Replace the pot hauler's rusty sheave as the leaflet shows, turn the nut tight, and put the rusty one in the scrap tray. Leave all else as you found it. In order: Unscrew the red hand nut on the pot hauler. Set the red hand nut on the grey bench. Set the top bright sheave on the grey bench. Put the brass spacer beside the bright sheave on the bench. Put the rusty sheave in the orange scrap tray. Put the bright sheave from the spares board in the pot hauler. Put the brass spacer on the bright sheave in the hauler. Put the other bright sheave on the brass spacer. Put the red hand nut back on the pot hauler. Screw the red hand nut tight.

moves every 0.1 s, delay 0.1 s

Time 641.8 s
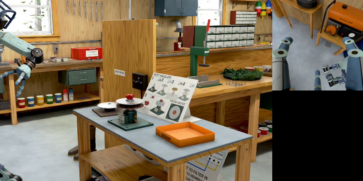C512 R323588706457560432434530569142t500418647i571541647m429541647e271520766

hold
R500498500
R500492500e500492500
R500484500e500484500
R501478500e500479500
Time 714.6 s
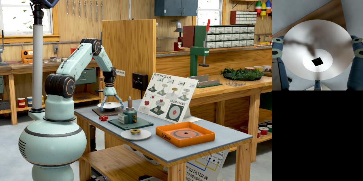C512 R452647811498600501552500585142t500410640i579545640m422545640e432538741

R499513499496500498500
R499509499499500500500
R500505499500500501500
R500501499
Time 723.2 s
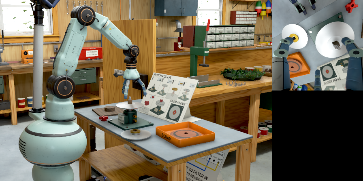C512 R492605720500600500538500592140t500421647i567538647m434539647e432494682

R508504446500501500500t500504500i490494500m510494500
R508510448500502500500t500509500i490494500m510494500
R507519450t500509500i490494500m510494500
R506531458499501500500t500509500i490494500m510494500
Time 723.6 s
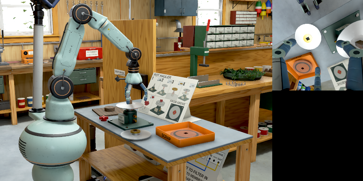C512 R496608697500600501540499591115t500430647i554531647m446531647e430492675

R505540469499501500500t500508500i490494500m510494500
R503542482499502500500t500508500i491495500m509495500
R501540491t500509500i496498500m504498500
R500529497499501500500t500509500i497498500m503498500
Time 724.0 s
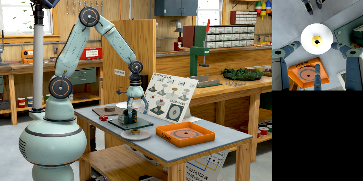C512 R498625686499600501542500591090t500441647i543524647m457525647e440496674

R499517499t500510500i498499500m502499500
R499507500t500501500i495498500m504497500
Rt500510499i483490497m517490497
Rt500504499i495497499m505497499
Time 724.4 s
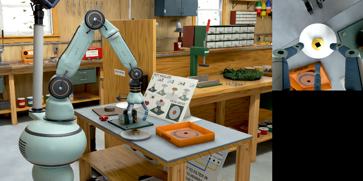C512 R498631685499600500543500590079t500449647i539523647m460523647e447499675

Rt500503500i505503500m496503500
hold
hold
R500506500t500504500i499499500m501499500
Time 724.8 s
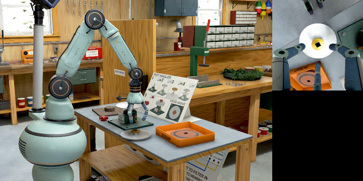C512 R498631685500600500543500590076t500453647i539523646m461523646e447499675

R500514501i494496500m506496500
R500522501500501499500i497498500m502498500
R500528501t500505499i495497499m505497499
R500526500t500501500i501501500m499501500
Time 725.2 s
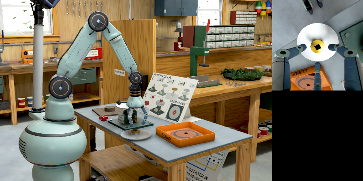C512 R498638685500600500543500590069t500457647i536521646m464521646e451501677

R500522500t500499500
R500517500
R500512500
R500505500
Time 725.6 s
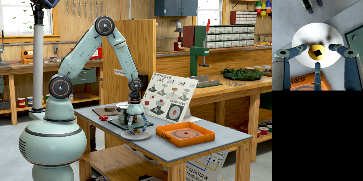C512 R498647686500600500543500590069t500457646i537521646m463521646e458507678

hold
hold
Rt500512500i490494500m510494500
hold
Rt500512500i490494500m510494500
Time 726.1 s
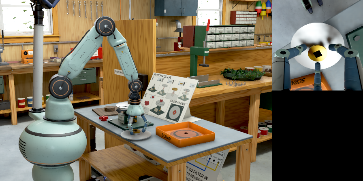C512 R498648686501600500543500590065t500460646i535520646m465520646e459508679

Rt500500499i499500500m501500500
Rt500504498i495497498m505497498
Rt500508497i489494496m511494496
Rt500510497i487492495m513492495
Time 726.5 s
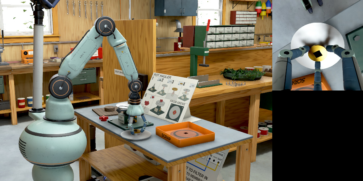C512 R498648686501600500543500590052t500466646i530517646m470517646e459508679

hold
R500497500
R500491500
R500487500
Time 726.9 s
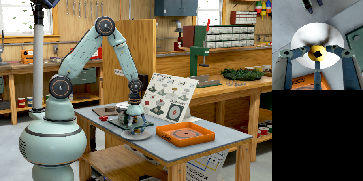C512 R498647686500600500543500590051t500467646i529517646m471516646e459507678

R500487500
R500491500
R500496500
hold
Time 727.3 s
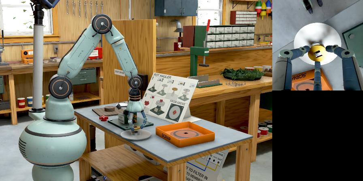C512 R498643686501600500543500590051t500467646i529517646m471516646e455505678

hold
R500492500
R500482500
R500468501
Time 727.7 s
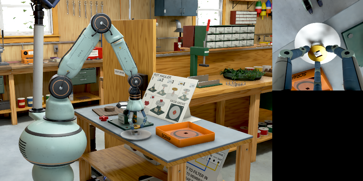C512 R498640686500600500543500590051t500467646i529517646m471516646e454504677

R499457503500499500500
R498451509
R498450517
R496457529500499501500
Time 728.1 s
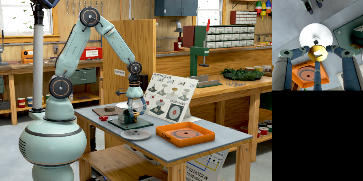C512 R497621688501600500543499590051t500467646i529517646m471516646e441496675

R495465539
R494476547
R493486552500499501500
R493494554
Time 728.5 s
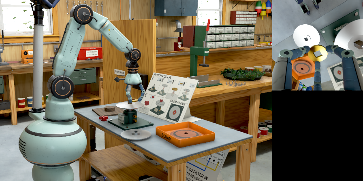C512 R494607706501600500542500591051t500467646i529517646m471516646e431493677

R493499555501499500500
R493502554
R493502551501499500500
R494502542
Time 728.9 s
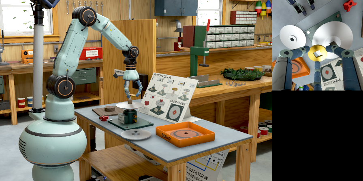C512 R491607729501600499541500591051t500467646i529517646m471516646e433495684

R496502532
R498501520
R499500511
hold
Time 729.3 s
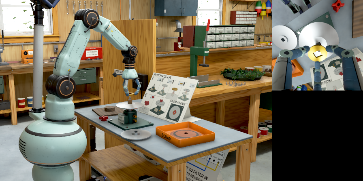C512 R489607741500600500540500592051t500467646i529517646m471516646e435498691

hold
hold
R500505500500499500500
R499511499
R499514499
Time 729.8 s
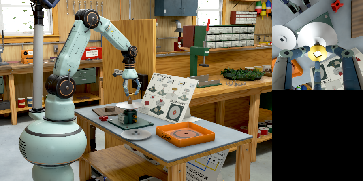C512 R489608742500600500540500592051t500467646i529517646m471516646e436498692

R500515500i489492496
R500514500
R500512500
R500512500
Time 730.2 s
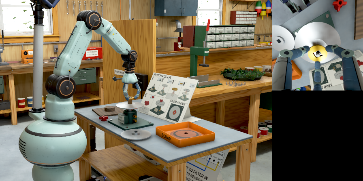C512 R489614741500600500539500592051t500467646i529516646m471516646e438500694

R500512500
R499511499
R499509499
R500505500
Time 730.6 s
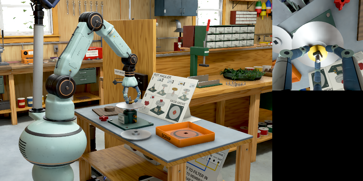C512 R489619741500600500539500592051t500467646i529516646m471517646e440501696

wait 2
R499501500t500505499i494496499m506496499
Rt500499500i499500500m501500500
Rt500498500i502501500m498501500
Rt500496500i504502500m497502500
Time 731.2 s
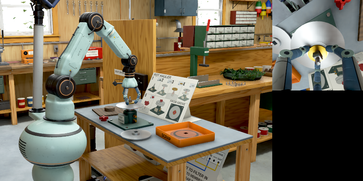C512 R489621741501600500539500592052t500466646i529517646m470517646e441502696

Rt500492500i507504500m493504500
Ri508505500m493505500
Ri506504501m492505501
Ri502501501m494504501
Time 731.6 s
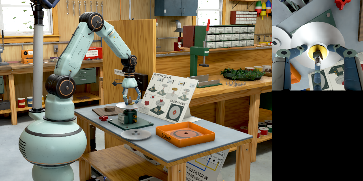C512 R489621741501600500539500592065t500459646i535520646m465520646e441502696

R501494500
R501484500m500501500
R501474495m502499500
R501468487m503498500
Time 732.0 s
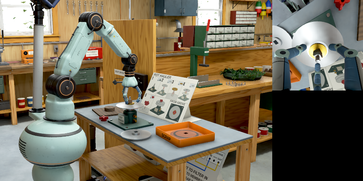C512 R489618742501600500539500592072t500457646i537521647m460523647e439501695

R504471474
R506485459
R508496449
R508501447500501501500
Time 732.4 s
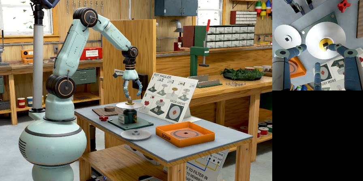C512 R491607730501600500539499592070t500457646i537521647m462522647e434495686

R508503445
R508504446499501500500
R508509448
R508518450499501500500
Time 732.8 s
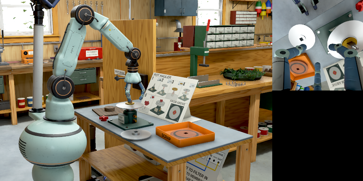C512 R495608707500600501540499591070t500457646i537521647m463522647e432493678

R507530457
R505541468499501499500
R503545479499502499500
R502543489
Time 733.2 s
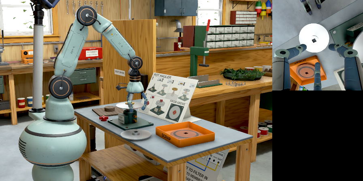C512 R498620689500600501542499591070t500457646i537521647m463522647e439495675

R501534496
R500523499
R499511500500501500500
R499505500
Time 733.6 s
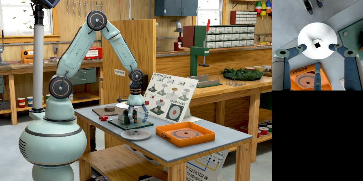C512 R498635686500600500543500590070t500457646i537521647m463522647e449501676

hold
hold
hold
R500509500t500502500i496498499m504498499
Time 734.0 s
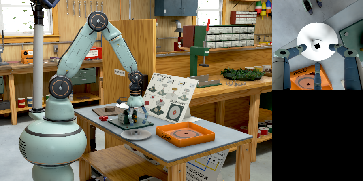C512 R498636686500600501544500590070t500457646i537521647m463522647e450501676

R501518500t500508499i489494498m511494498
R501524500499499500500t500504500i495497499m505497499
R501526500t500499501i502501501m498501501
R500523500
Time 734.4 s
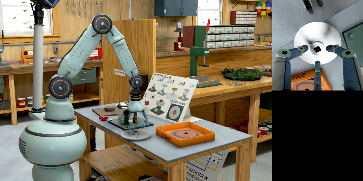C512 R498644686500600500543500590056t500462646i530517646m469518645e456505678

R499517500
R499508500t500499500i502501500
hold
hold
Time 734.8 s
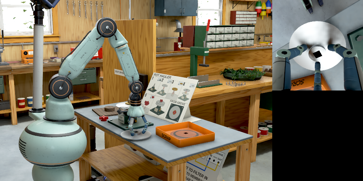C512 R498650686500600500543500590065t500459647i535520647m465520647e461509679

Rt500507500i494497500m505497500
Rt500512500i489494500m511494500
Rt500513500i489494500m511494500
Rt500512500i489494500m511494500
Rt500507497i492495496m509495496
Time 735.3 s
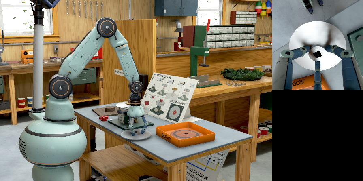C512 R498650686500600500543500590049t500468647i528516647m472517647e461509679

R500501500t500518491i478487488m523486488
Rt500528485i467481478m534480478
Ri466481479m534480479
R500499500
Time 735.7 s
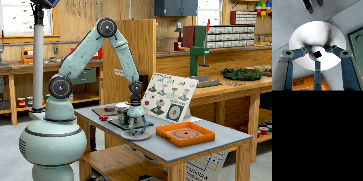C512 R498650686500600500543500590045t500470646i526515646m473516646e461509679

R500493500m533480480
R500487500
R500482500i467481480
R500481500
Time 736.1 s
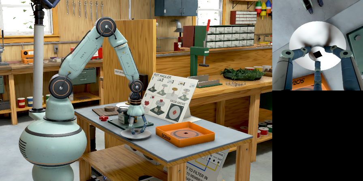C512 R498648686500600500543500590045t500470646i526515646m473516646e460508679

R500481500
hold
hold
hold
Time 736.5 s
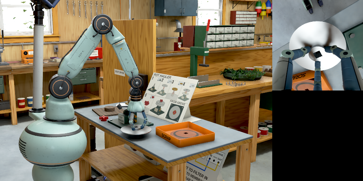C512 R498643686500600500543500590045t500470646i526515646m473516646e456505678

hold
hold
R499489500
R499481500
R500468500
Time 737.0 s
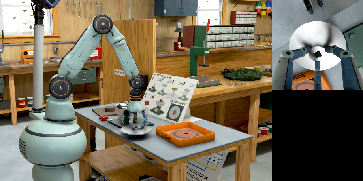C512 R498642686500600500543500590045t500470646i526515646m473516646e455505678

R499457500
R499448503501499499500
R498446507
R497446515
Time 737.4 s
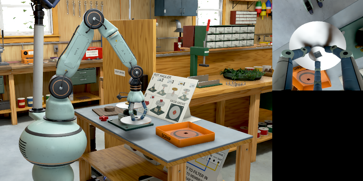C512 R498627686501600500542500591045t500470646i526515646m473516646e443497675

R496450524
R494459535500499500500
R493469542
R493479548500499500500
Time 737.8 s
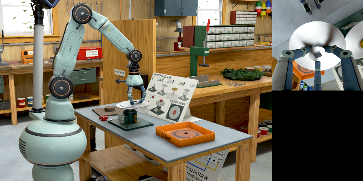C512 R496607696501600500542499591045t500470646i526515646m473516646e430492674

R492487551
R491495552
R491497551501499500500
R492498548
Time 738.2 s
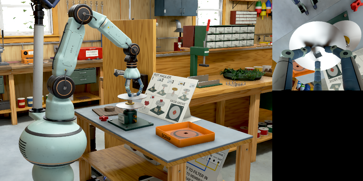C512 R493602717501600499541500591045t500470646i526515646m473516646e430493680

R493497545
R494497537501499500500
R495497528
R497496516
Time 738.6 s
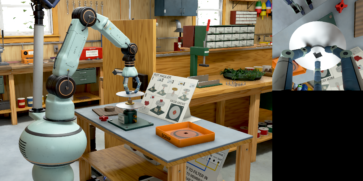C512 R489603737501600500540500592045t500470646i526515646m473516646e433496687

R498495508
R499495502
hold
R500496500
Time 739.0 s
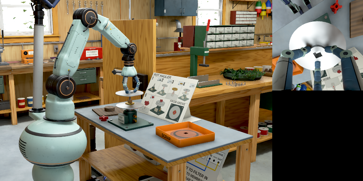C512 R488603741501600500540499592045t500470646i526515646m473516646e433496690

hold
hold
R500499499501499500500
R501504499
R501509499
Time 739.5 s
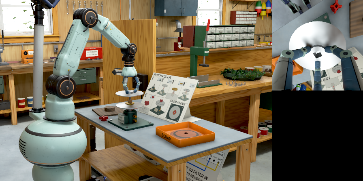C512 R489604742501600501539499592045t500470646i526515646m473516646e434497690

R500510499
R499509499
R499508499
R499507499
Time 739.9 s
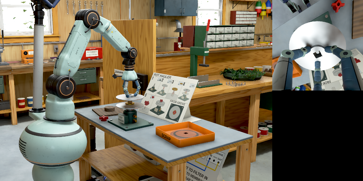C512 R489610741501600501539499592045t500470646i526515646m473516646e436498692

R500508499
R500506499
R499504499
R499500499
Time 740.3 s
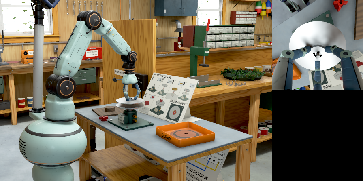C512 R489615741501600501539499592045t500470646i526515646m473516646e438500694

Ri468480480m533479479
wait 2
R500502499t500514495i482489492m518489492
Rt500501500i499500500m501500500
Rt500498500i502501500m498501500
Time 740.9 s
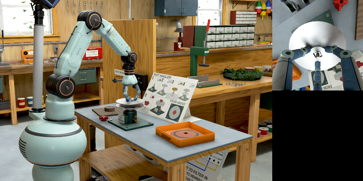C512 R489616741501600501539498592045t500470646i526516646m473516646e439500694

Rt500496500i503502500m497502500
Rt500489500i509505500m492504500
Rt500487500i511506500m490505500
R499502500t500487500i511505500m490505500
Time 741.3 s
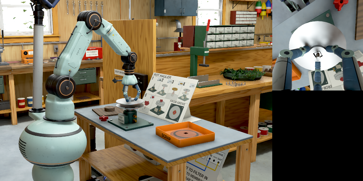C512 R489616741501600501539498592054t500465646i530518646m470518646e439500694

Rt500491500i509504500m492504500
Rm494503500
Rt500503500i496498500m504497500
Rt500515499i482490497m518490497
